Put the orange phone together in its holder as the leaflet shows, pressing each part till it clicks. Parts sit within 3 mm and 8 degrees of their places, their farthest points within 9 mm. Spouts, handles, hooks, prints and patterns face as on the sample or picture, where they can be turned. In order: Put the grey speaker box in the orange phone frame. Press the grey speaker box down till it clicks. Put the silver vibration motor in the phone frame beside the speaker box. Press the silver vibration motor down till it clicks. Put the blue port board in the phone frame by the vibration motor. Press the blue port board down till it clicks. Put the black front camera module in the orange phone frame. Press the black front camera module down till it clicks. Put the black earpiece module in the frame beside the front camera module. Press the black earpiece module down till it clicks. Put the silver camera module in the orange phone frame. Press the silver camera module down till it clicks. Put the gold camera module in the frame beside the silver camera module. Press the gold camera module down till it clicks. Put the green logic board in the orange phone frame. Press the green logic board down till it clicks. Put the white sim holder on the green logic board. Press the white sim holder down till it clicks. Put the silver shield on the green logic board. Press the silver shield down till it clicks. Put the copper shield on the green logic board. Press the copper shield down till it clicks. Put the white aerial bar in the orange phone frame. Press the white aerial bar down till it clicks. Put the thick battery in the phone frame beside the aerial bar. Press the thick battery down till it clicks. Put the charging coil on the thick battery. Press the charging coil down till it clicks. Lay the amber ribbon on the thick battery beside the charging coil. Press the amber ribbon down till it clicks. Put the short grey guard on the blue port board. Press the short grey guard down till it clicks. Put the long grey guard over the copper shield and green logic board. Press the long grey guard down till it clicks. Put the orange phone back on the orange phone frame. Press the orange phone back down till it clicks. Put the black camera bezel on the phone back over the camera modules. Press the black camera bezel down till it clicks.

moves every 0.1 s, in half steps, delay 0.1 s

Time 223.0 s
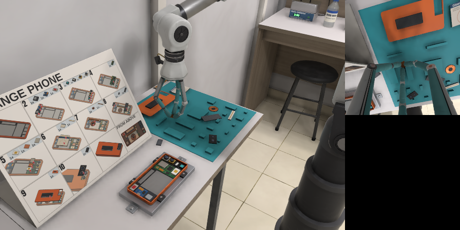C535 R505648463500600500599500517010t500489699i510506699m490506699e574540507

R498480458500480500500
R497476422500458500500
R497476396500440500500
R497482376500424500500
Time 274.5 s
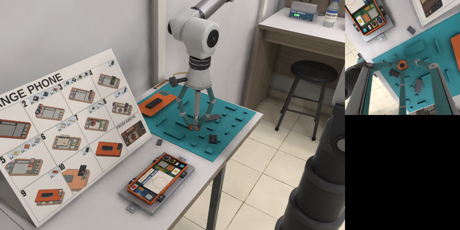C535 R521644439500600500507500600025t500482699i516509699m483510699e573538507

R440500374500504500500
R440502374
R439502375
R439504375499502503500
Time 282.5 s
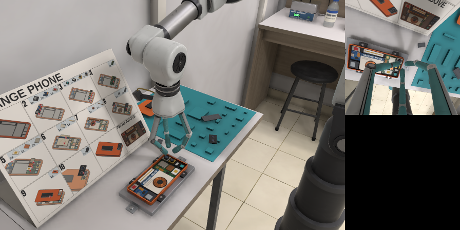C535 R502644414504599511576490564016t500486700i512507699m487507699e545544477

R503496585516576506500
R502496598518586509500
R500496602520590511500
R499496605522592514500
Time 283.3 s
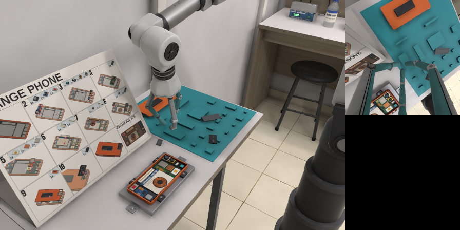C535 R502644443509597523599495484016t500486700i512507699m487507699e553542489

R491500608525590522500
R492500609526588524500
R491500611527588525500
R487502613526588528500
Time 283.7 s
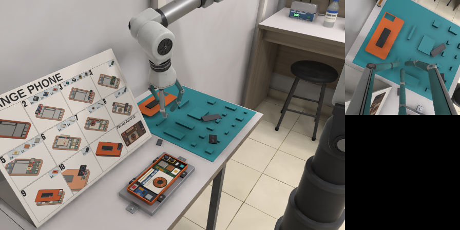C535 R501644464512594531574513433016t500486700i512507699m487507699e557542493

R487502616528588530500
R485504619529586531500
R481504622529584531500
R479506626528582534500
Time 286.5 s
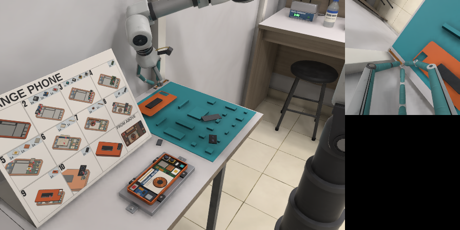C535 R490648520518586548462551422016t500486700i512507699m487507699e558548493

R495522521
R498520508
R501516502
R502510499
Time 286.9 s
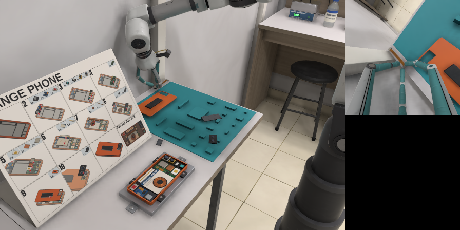C535 R489652524518586547462551422016t500486700i512507699m487507699e557551490

R502504499
hold
hold
Ri497499500m503499500
Ri498499501
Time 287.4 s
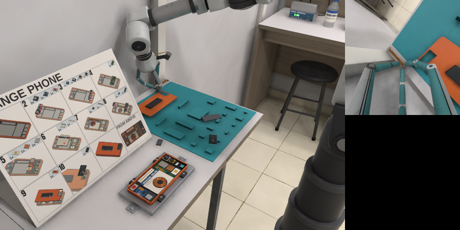C535 R489654525518586548462551423016t500486700i512507699m487507699e557552490

Ri498499501m503498500
Ri497499500m503498500
Ri496498500m502499501
Ri495498499m503499501
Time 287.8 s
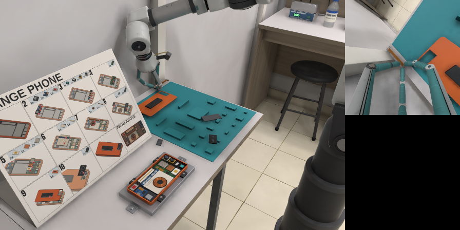C535 R489654525518586548462551423012t500486700i510506700m490505700e557552490

Ri494498498m504499500
Rm506500499
Ri495500498m506501498
hold
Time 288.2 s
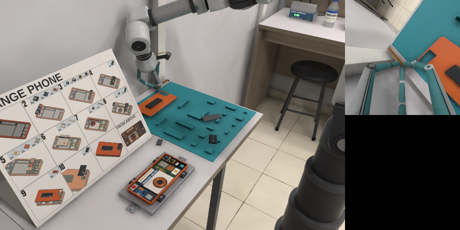C535 R489654525518586548462551423010t500486700i508504700m490504701e557552490

hold
R501494497
R503486498
R507474495500494500500
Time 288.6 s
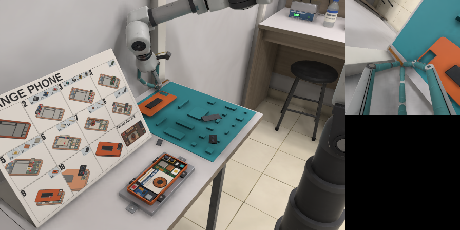C535 R489654525518586548462551423010t500486700i509504700m491505700e557552490

R515462494500486500500i502500501
R526450492500470500500e549452561
R539442490500454500500
R551440489500436500500
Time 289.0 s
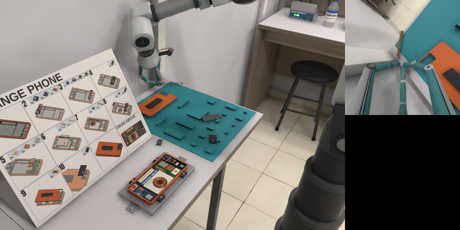C535 R490650524514586549468551420007t500486700i507504700m495505699e561548495

R563446489500424500500
R563458489499426498500
R553472488499438498500
R534484489499460498500
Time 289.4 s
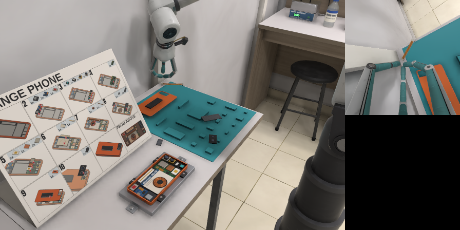C535 R498641524494586551499551414007t500486700i507504700m495505699e578537510

hold
hold
hold
hold
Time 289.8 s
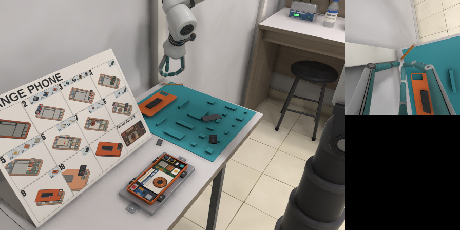C535 R501639523486586549515550415007t500486700i507504700m495505699e585535514

R505502507489504498500i505503500m493501501
R510508518476508497500m492502501
R515516533461514495500m493502500
R519520542449516496500
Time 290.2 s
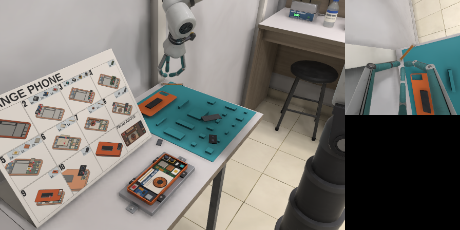C535 R502640523488589545514546412013t500486700i511506700m490506700e587535515

R521524549442518496500
R519522550442518496500
R515520540453516498500
R513514530466512499500
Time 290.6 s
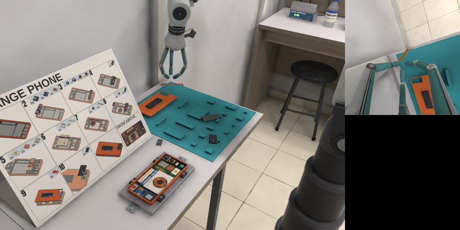C535 R505645529494598517506518402016t500486700i512507700m488507699e593541516

R507506514478506500500
R505500504
hold
hold
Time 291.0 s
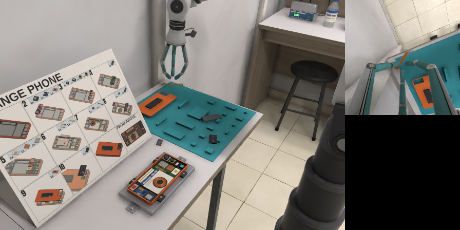C535 R507647532495600501501502400016t500486700i512507700m488507699e594545516

hold
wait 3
R501514497502502499500
R499530498
R499540498500504500500
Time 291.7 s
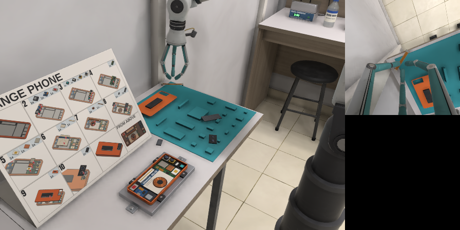C535 R507648532495600501501501400016t500486700i512507700m488507699e594545516

R500536500
R501526497500502500500
R501514497
R501506497
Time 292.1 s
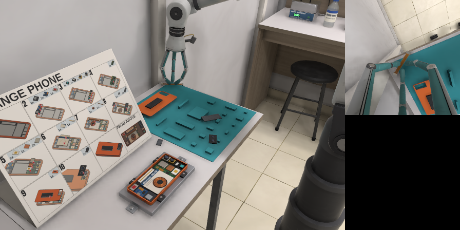C535 R507654532495600501499501400016t500486700i512507700m488507699e592549515

R501502497
hold
hold
Rt500505500i496498500m504498500
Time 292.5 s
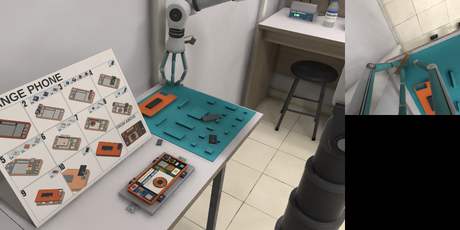C535 R507655532496600501499501400016t500486700i512507699m488507699e592549514

hold
R502498499t500505500m504498500
Rt500505500i495497500m504497500
Rt500505500i495497500m504497500
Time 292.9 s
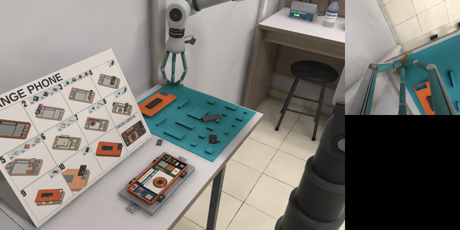C535 R507655532496600501499501400009t500491700i511506700m491506699e592549514

Rt500505500i495497500m504497500
Ri495497500m504497500
Ri495497500
Rt500504498i496497498m504498498
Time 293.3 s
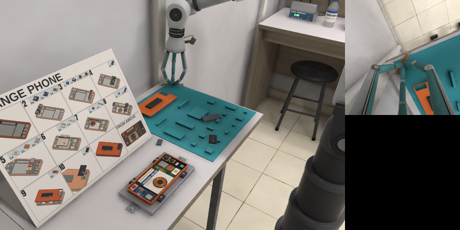C535 R507654532496600501499501400000t500495700i507504700m495504700e592549514

Rt500506498i494496497m505496497
hold
Rm505496498
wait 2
R501496497
R501490497
R501486497
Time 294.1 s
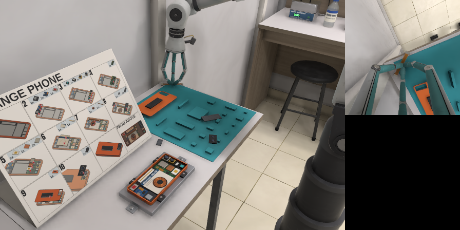C535 R507655532496600501499501400000t500496700i506504700m495504700e592549514

R501482497
R501484497
hold
hold
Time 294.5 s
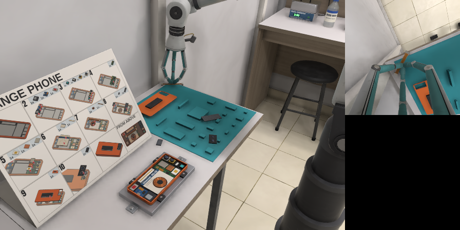C535 R507653532496600501499501400000t500496700i506504700m495504700e592548515

R499496496
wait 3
R511492498500518500500i495497498
R522488500499536498500t500501499i498498499m502498499
R531486503499564498500t500495499i502501499m497501499
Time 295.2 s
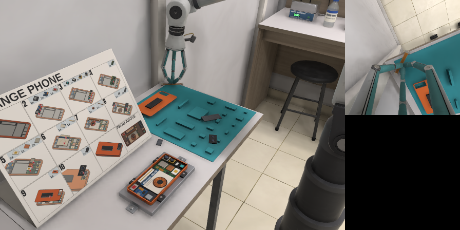C535 R507652532496600501497501400000t500496700i506504700m495504700e593548515

R534484503497586499500t500491500i506503500m494503500e522484511
R534484503497602499500t500492500m494503500e520488511
R530486501496612498500e522490507
R527488501496616498500e513494505
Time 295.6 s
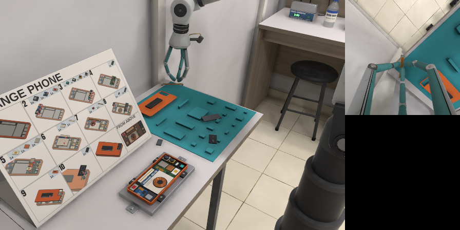C535 R512650533497600502457500410012t500488700i511506699m490506700e597545517

R522490500496616498500e512496504
R516490499498612497500
R512492499498602497500
R507494500499584498500
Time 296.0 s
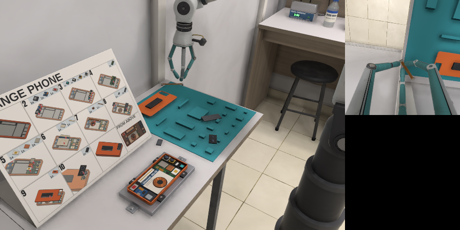C535 R516649533499600501411500454014t500486699i512507700m488507700e599544518

R504496499499564498500
R503496498500538500500
R502496496500520500500
hold
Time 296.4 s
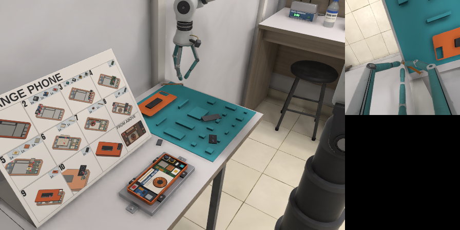C535 R517649534500600500400500492014t500486699i512507700m488507700e599544518

hold
hold
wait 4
R501508497
R502518499
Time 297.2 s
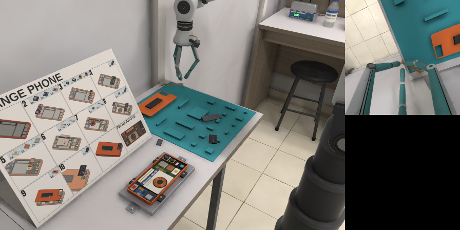C535 R517648534500600500400500496014t500486699i512507700m488507700e599544518

R502528499
R501528497
R501522497
R502516496
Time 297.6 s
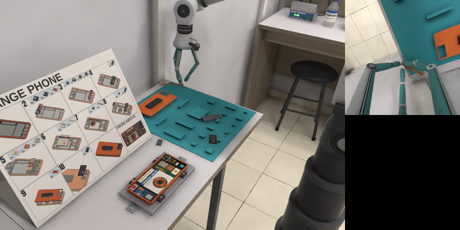C535 R517652534500600500400500496014t500486699i512507700m488507700e598546517

hold
hold
hold
Rt500503500i498498500m503498500
Rt500505500i496497500m504497500
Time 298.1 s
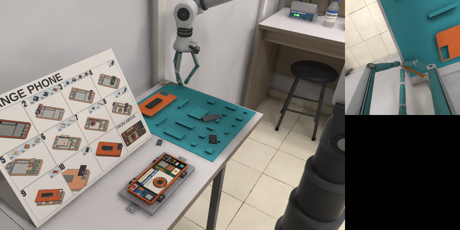C535 R517655534500600500400500496014t500486699i512507700m488507700e598547517

Rm504497500
Rt500505500i495497500m505497500
Rt500505500i495498500m505498500
Rt500505500i495498500m505498500
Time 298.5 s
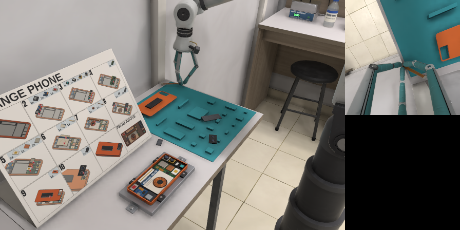C535 R517655534500600500400500496005t500492699i508504700m493504700e598547517

R501498497500498500500t500501500i498499499m503499499
Rt500503498i494497497m506497497
hold
R501498497500500500500
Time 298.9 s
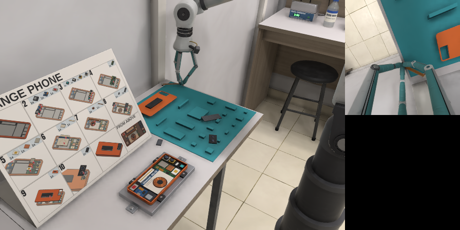C535 R517655534500600500400500495001t500494700i507504700m494503700e598547517

hold
hold
R501496497
R501492497
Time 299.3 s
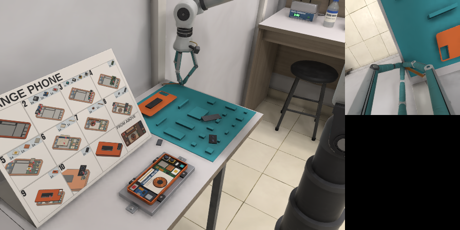C535 R517655534500600500400500495000t500495699i506503699m494503700e598547517

R501490497
R501488497
hold
R501492497
